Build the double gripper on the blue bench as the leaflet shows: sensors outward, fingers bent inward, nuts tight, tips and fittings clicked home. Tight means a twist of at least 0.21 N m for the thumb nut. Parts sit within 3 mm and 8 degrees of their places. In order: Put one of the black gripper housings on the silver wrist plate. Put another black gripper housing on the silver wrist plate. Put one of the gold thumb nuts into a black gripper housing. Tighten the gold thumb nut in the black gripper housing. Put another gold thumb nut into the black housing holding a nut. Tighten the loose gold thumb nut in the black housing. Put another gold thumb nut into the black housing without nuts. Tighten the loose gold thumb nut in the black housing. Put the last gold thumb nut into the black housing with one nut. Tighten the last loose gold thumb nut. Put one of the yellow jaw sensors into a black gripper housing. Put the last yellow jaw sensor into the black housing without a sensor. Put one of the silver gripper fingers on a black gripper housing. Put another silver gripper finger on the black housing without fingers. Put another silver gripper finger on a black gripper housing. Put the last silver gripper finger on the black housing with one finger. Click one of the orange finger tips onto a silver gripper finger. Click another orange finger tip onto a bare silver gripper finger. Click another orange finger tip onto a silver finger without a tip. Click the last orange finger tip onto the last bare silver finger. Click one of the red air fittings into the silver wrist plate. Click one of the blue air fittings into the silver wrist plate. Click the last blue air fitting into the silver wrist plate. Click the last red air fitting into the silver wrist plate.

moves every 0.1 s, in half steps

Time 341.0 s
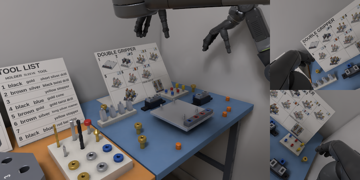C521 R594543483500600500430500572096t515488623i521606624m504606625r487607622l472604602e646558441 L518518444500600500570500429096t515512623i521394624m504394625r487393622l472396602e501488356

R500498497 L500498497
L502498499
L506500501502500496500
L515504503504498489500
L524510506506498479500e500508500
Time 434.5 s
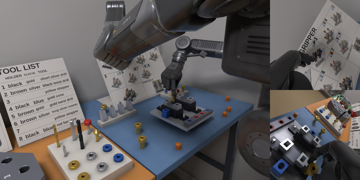C521 R540584454499600499435499424005t503532624i527560626m506545570r490542562l478540556e620538437 L484544481500600500504500400096t515512623i521394624m504394625r487393622l472396602e487521383

Rt515514495i493486493
Rt515516494i494485493
Ri495484493
Rt513518494i496483494
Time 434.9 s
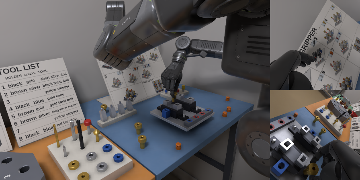C521 R540584454499600499435499424011t509528624i520564625m506545570r490542562l478540556e620538437 L484544481500600500504500400096t515512623i521394624m504394625r487393622l472396602e487521383

Ri498483494
Rt505499500i498502500
Rt503496500i499505500
Rt502496500i500505500
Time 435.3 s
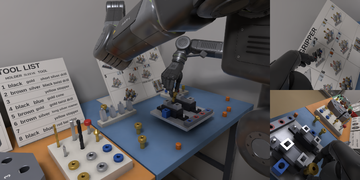C521 R540584454499600499435499424015t514526624i515567625m506545570r490542562l478540556e620538437 L485544481500600500504500400096t515512623i521394624m504394625r487393622l472396602e487521383

Rt496498500i504503500
Rt490501500i511499500
Rt485505500i514495500
Rt487508500i512493500
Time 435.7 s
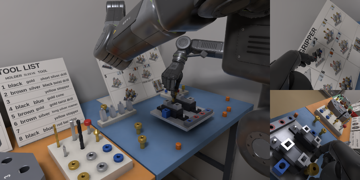C521 R541584454499600499435499424016t505525625i526567625m506545570r490542562l478540556e620538437 L485544481500600500504500400096t515512623i521394624m504394625r487393622l472396602e487520383

Rt496510499i505491499
Rt506514498i496487497
Rt513516497i492482494
Rt515510499i493486496
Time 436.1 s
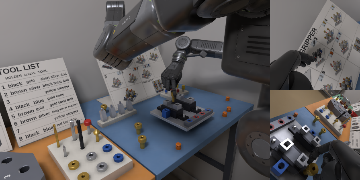C521 R540584454499600499435499424001t501536623i529559625m506545570r490542562l478540556e620538437 L484544481500600500504500400096t515512623i521394624m504394625r487393622l472396602e487520383

Ri493487496
Rt514509498i492487495
Rt515510497
Rt515512496i493486493
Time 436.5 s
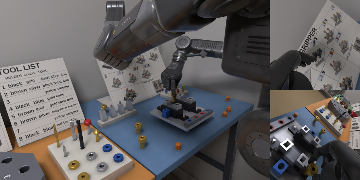C521 R540584454499600500435499424005t503533624i526560626m506545570r490542562l478540556e620538437 L485544481500600500504500400096t515512623i521394624m504394625r487393622l472396602e487521383

Rt515514495
Rt516515495i495485493
Ri496484494
hold
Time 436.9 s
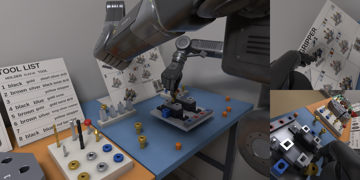C521 R540584454499600499435499424010t507530624i519564625m506545570r490542562l478540556e620538437 L484544481500600500504500400096t515512623i521394624m504394625r487393622l472396602e487521383

Rt508498500i495501500
Rt507496500i497504500
Rt507495500i498505499
Rt501497500i502503500
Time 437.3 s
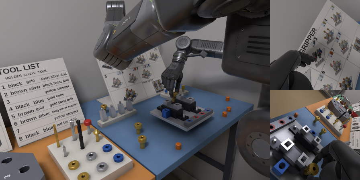C521 R541584454499600499435499424016t514525624i515568625m506545570r490542562l478540556e620538437 L485544481500600500504500400096t515512623i521394624m504394625r487393622l472396602e487521383

Rt493499500i508501500
Rt486504500i513497500
Rt485507500i514493500
Rt492509500i508492500
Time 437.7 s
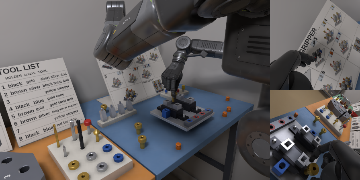C521 R540584454499600499435499424014t501527624i528566625m506545570r490542562l478540556e620538437 L485544481500600500504500400096t515512623i521394624m504394625r487393622l472396602e487520383

Rt502511499i499489498
Rt511516498i493484495
Rt513516497i492483494
R503498497t515510499i493487496
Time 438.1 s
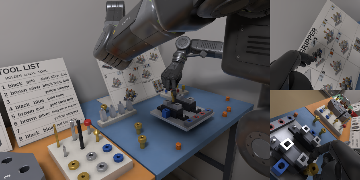C521 R540584454499600499435499424002t501535624i529559625m506545570r490542562l478540556e620538437 L485544481500600500504500400096t515512623i521394624m504394625r487393622l472396602e487520383

Ri493487495
Rt515511497i493487494
Rt516512497i493487494
Rt517513496i493486494
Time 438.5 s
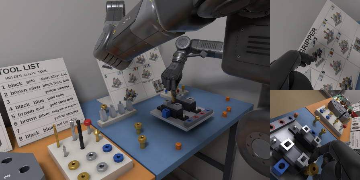C521 R540584454499600499436499424004t501533623i526560625m506545570r490542562l478540556e620538437 L485544481500600500504500400096t515512623i521394624m504394625r487393622l472396602e487521383

Ri493486494
Rt518515495
Ri496484494
Ri498484494
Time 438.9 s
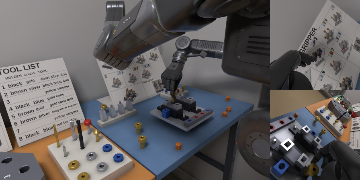C521 R540584454499600499436499423008t503531623i519562625m506545570r490542562l478540556e620538437 L484544481500600500505500400096t515512623i521394624m504394625r487393622l472396602e487520383

Rt513512497i499488496
Rt512502500i498498499
Rt512493501i498507500
hold
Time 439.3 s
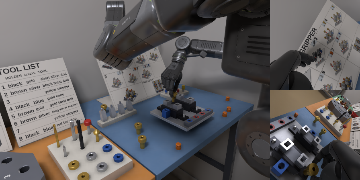C521 R540584454499600499436499423013t509527623i515566625m506545570r490542562l478540556e620538437 L484544481500600500504500400096t515512623i521394624m504394625r487393622l472396602e487520383

hold
hold
hold
hold
Rm500500502r500499501
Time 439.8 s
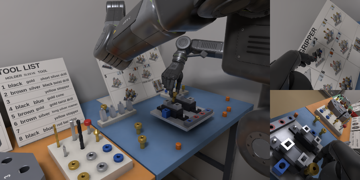C521 R541584454499600499435499424019t515523624i515570625m506545570r490542562l478540556e620538437 L485544481500600500504500400096t515512623i521394624m504394625r487393622l472396602e487521383

Ri500501500r500498504l500500502
Rm500500502
Rt500499500i500502500m500500502
R500498497502500499500t500499501i500501500r500500501l500500501
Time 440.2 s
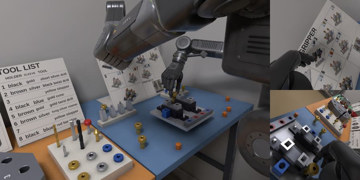C521 R540584454499600499435499424020t515523624i515571625m507545573r490540566l478540558e620538437 L485544481500600500504500400096t515512623i521394624m504394625r487393622l472396602e487520383

R500496497t500503501i500496500m500499502l501499502
hold
Rt500505500i500496500
Rt500506500i500495500
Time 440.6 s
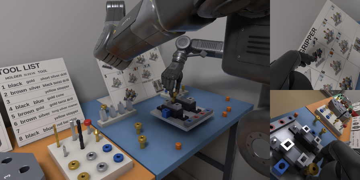C521 R540584454500600500435500424015t515526625i515567625m507544574r490540566l479539560e620538437 L485544481500600500504500400096t515512623i521394624m504394625r487393622l472396602e487520383

Rt500501500
Rt500504499
Rt502521493i503481493m500500498r500500498l500500498
Rt504537484i506467484m500500497r500500497
R502498499500506500500t505543478i508460478m500500497r500500497l500500497
R500498497500518500500t505542479i508461479m500500497r500500497
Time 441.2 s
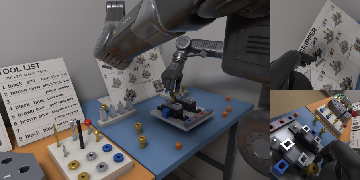C521 R540584454500600500434500425010t516529624i516565625m507544572r490540563l479539557e620538437 L485544481500600500504500400096t515512623i521394624m504394625r487393622l472396602e487520383

R502496496500530500500m500500497r500500497l501501498
R500496497500534500500m500500497r500500497l501501498
R500498497500536500500m500500497r500500497l500501498
R499498498500534500500
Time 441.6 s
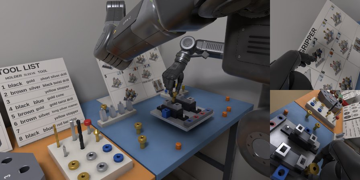C521 R541584454500600500422500437010t512530624i516565625m507544568r490540560l479540555e625541435 L485544481500600500504500400096t515512623i521394624m504394625r487393622l472396602e487521383

R499496498502532499500t510541479m500500497r500501497l500500498
R499496498502528499500
R497496500501526502500t514541479m500500497l500501498
R498496501501524502500
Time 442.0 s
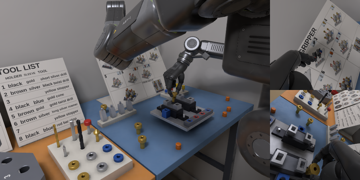C521 R541584453501600500411501455009t508530623i516564625m507544565r490541557l479541553e629543433 L485544481500600500504500400096t515512623i521394624m504394625r487393622l472396602e487520383

R498496501501522502500t516542478m500501498r499501499l500501499e514502498
R498496501500516500500
R498496501500510500500t518542478r500501499l500500499
R498496501503508500500
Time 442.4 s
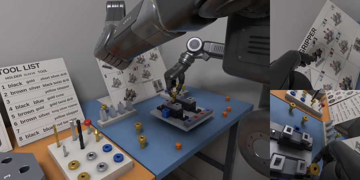C521 R541584453500600499406500466009t507530623i517564625m507545563r490542556l478542551e632544433 L485544481500600500504500400096t515512623i521394624m504394625r487393622l472396602e487520383

R498496501503508500500
R498496501501510502500t520542478r499501500
R498496501500510500500
R498496501500508500500
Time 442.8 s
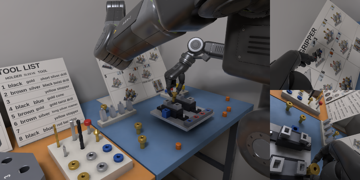C521 R541584453500600499404500471009t507530623i517564625m507545563r490543556l478542551e633544432 L485544481500600500504500400096t515512623i521394624m504394625r487393622l472396602e487520383

R500498497500500500500t521542477
hold
hold
hold
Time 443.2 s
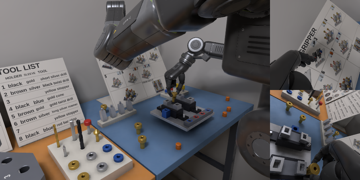C521 R541584454500600499405500470009t508530623i517564625m507545563r489543556l478542551e633544432 L485544481500600500504500400096t515512623i521394624m504394625r487393622l472396602e487520383

Rt522543477i507462480
Rt519540480i505464481
Rt510519494i501483494
Rt499500500i501500500
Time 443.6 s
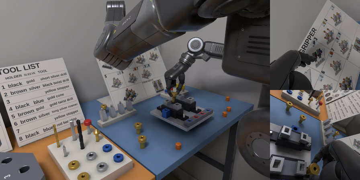C521 R541584454500600499405500470010t508529624i517564625m507545563r489543556l478542551e633544432 L485544481500600500504500400096t515512623i521394624m504394625r487393622l472396602e487521383

Rt500499500i500501500
Rt501499500i500502500
Rt502499500i500502500
Rt501497500i500503500
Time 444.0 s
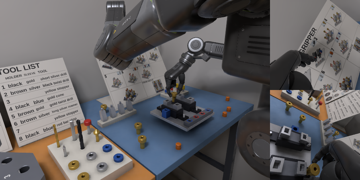C521 R541584453500600499404500471015t508526624i517567625m507545563r489543556l478542551e633544432 L485544481500600500504500400096t515512623i521394624m504394625r487393622l472396602e487521383

Rt504492500i499508500m500499505r500499502l501498504
Rt506494500i499506500m500499506r500498506l500499503
Rt505497500i498503500m500500506r500499504l501498506
Rt504501500i499499500m499500506l500500503
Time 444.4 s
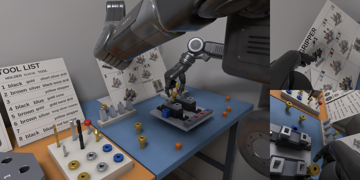C521 R541584453500600499404500471023t513521624i515573625m507544569r490541561l478539556e633544432 L485544481500600500504500400096t515512623i521394624m504394625r487393622l472396602e487520383

Rm499500505r500500502l500500503
Rl500500502
Rm500500502r500500502
Rr500500502l501500501
Rr500500502l501500501
Rr500500502
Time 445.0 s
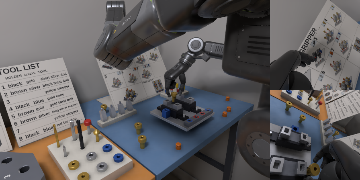C521 R541584453500600499404500471021t515522624i515573625m506544574r490541564l478540559e633544432 L485544481500600500504500400096t515512623i521394624m504394625r487393622l472396602e487520383

Li499500500m500510500r500504501
Rr500499501l500500501 Li497500500m500534493r500524499l501512505
Li495500500m501554471r501558481l504543504
Li495500500m502548457r502558455l507562480
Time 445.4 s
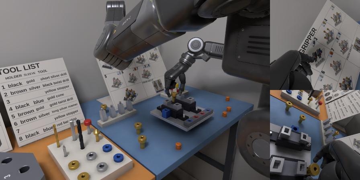C521 R541584453500600499404500471021t515522624i515573625m506544574r490540566l478539560e633544432 L485544481500600500504500400078t515512623i517395624m505442606r488440612l474427609e487520383

Lm502525463r502536451l505548456
Lm501507481r501510469l502520458
Lm500502493r501501490l500501477
Lm500500495r501500498l500499493
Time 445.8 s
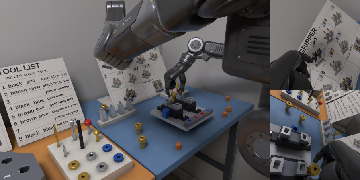C521 R541584453500600499404500471021t515522624i515573625m506544574r490540566l478539560e633544432 L485544481500600500504500400072t515512623i515395624m506457578r490461570l478461562e487521383

Lm500500496r500499496l501499497
hold
hold
hold
Lr500500499
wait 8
R500494500 L502498496i500502501
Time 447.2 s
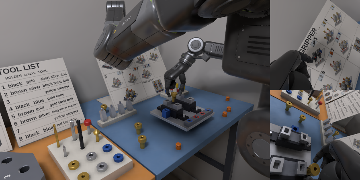C521 R541584453500600499404500471021t515522624i515573625m506544574r490540566l478539560e633544432 L485544481500600500504500400072t515512623i515395624m506456574r490460566l479460560e487520383

R500478500 L503504487500502500500t500494502i500512502
R500458500 L505512472500506500500t500489501i500517501
R504438507 L509526448500512500500t500489501i500513500
R508428522500502500500 L514538426500518500500t500489500i500510500
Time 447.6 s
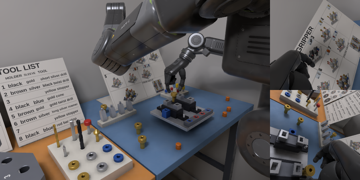C521 R541577454500600499404500471021t515522624i515573625m506544574r490540566l478539560e633542434 L486547476500600500501500400053t515502625i515411625m506456574r490460566l479460560e485525379

R516434554502504499500 L517552405500522500500t500489500i500511500
R523450585500508500500 L522562388500526500500t500488500i500513500
R528476599500508500500 L524568381499526498500t500489500i500510500
R527494595500508500500 L524568381499528498500t500490500i500505500
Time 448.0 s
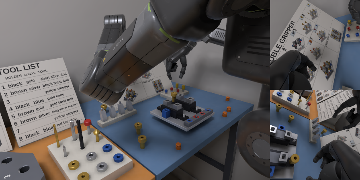C521 R545568469500600499403500475021t515522624i515573625m506544574r490540566l478539560e632536439 L490558456499600501485500401033t515488625i515425625m506456574r490460566l479460560e479539361

R519504567502506499500 L523566384499528498500t500501500i500501500
R512504542 L523568384499528498500t500491499i501513498m500500499r500500498l500500499
R507502518 L522570383499528498500t500499500i500501500m501500500r501500500l500501500
L522572383499526498500t500495500m500500501r500500501
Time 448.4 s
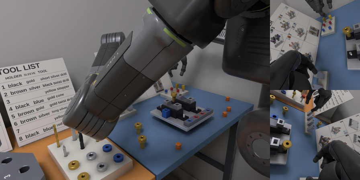C521 R548569479500600500403500477021t515522624i515573625m506544574r490540566l478539560e630533441 L494572434500600500467500406022t515481624i516432625m506457574r490460565l479461559e476548339

R502498499 L523570390499526498500m500500501r500500501
L522568398499524498500
L517558421500520500500
L511548444500512500500
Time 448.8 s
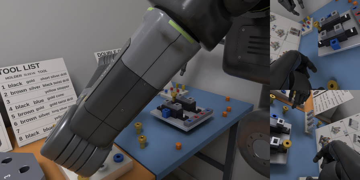C521 R548569479500600500403500477021t515522624i515573625m506544574r490540566l478539560e630533441 L498585415500600500452500412023t515480625i515427625m506457575r490460566l478461560e475549319

L507536471
L503526487
L502512499500502500500
L502504499
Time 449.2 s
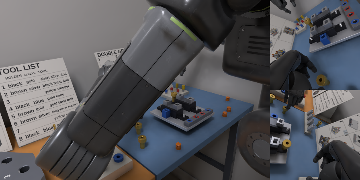C521 R548569479500600500403500477021t515522624i515573625m506544574r490540566l478539560e630533441 L499591411500600500450500414023t515480625i515427625m506457575r490460566l478461560e475549315

hold
hold
hold
L500506500
L501514502498498501500
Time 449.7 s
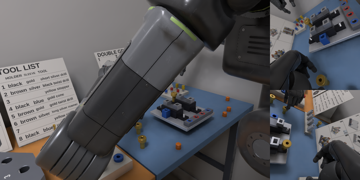C521 R548569479500600500403500477021t515522624i515573625m506544574r490540566l478539560e630533441 L499591411500600500449500414023t515480625i515427625m506457575r490460566l478461560e475549315

L501520502
L503520500
L500518500500500500500
L502512499
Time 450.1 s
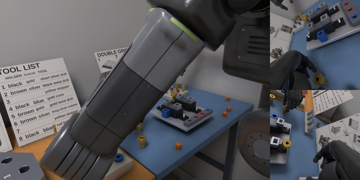C521 R548569479500600500403500477021t515522624i515573625m506544574r490540566l478539560e630533441 L499596411500600499450499413023t515480625i515427625m506457575r490460566l478461560e477551315

L502506499
hold
hold
Lt500496500i500503500
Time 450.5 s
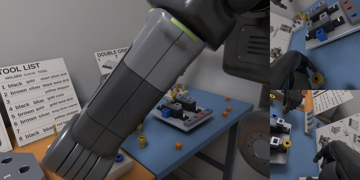C521 R548569479500600500403500477021t515522624i515573625m506544574r490540566l478539560e630533441 L499597411500600499450499413023t515480625i515427625m506457575r490460566l478461560e477551315

Lt500494500i500505500
Lt500494500
Lt500495500i500505500
Lt500495500i500505500
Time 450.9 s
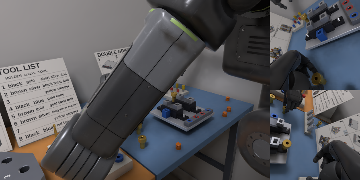C521 R548569479500600500403500477021t515522624i515573625m506544574r490540566l478539560e630533441 L499597411500600499450499413014t515473625i515432626m506457575r490460566l478461560e477551315

Lt499500500i500505500
Lt500496499i500504499m500500499
Lt500489497i501510497m500500497r500500498l501499498
Lt501482495i502515495r500500497
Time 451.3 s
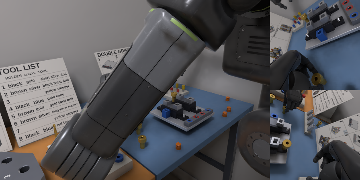C521 R548569479500600500403500477021t515522624i515573625m506544574r490540566l478539560e630533441 L499597411500600499450499413012t515473624i515434625m506456573r490460565l479461559e477551315

Lt501482495i502516495m500500497r500500497l501500497
Lt502481495i503516495m500500497r500500497l501500497
Lm500500497r500500497
Lm500500497r500500497l500500498
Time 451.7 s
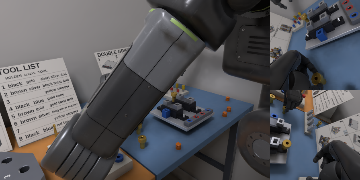C521 R548569479500600500403500477021t515522624i515573625m506544574r490540566l478539560e630533441 L499597411500600499450499413011t515472625i516434625m507456569r490460561l479461555e477551315

Lt502482495i502517495m500500497r500500497l500500498
hold
Lm500500497r500499497l500499498
hold
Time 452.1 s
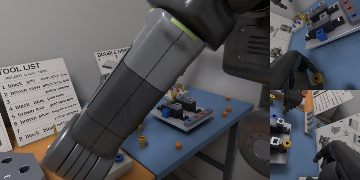C521 R548569479500600500403500477021t515522624i515573625m506544574r490540566l478539560e630533441 L499597411500600499450499413011t515471625i516434626m507456566r490460558l479460553e477551315

Lm500500497l500499498
Lm500499498r499499499
hold
L503498500
Lr500499499l500499499
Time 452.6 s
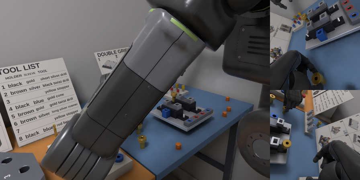C521 R548569479500600500403500477021t515522624i515573625m506544574r490540566l478539560e630533441 L499597412500600499450499413012t515471625i516434625m507455563r490459557l478459551e477551315

hold
hold
L502482499
L502466499
L510444502
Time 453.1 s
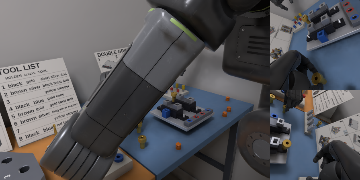C521 R548569479500600500403500477021t515522624i515573625m506544574r490540566l478539560e630533441 L499594412500600499450499413011t515471625i516434626m507455563r490458556l478458551e476550316

L526432507
L555418516
L584414526
L606416534
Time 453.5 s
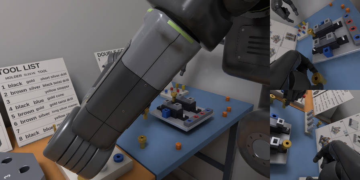C521 R547569479500600500403500477021t515522624i515573625m506544574r490540566l478539560e630533441 L508580415500600500450500413011t515471625i516434626m507455563r490458556l478458551e476550323

L616426536
L626436539
L628450539
L631464539e581518597
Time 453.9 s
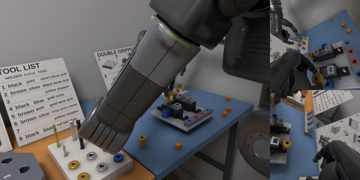C521 R548569479500600500403500477021t515522624i515573625m506544574r490540566l478539560e630533441 L528568421500600499450499413011t516471625i516434626m507455563r490458556l478458551e485554342

L631482539e583512587
L623510536e560502569
L602536529e543500545
L565554519502502499500
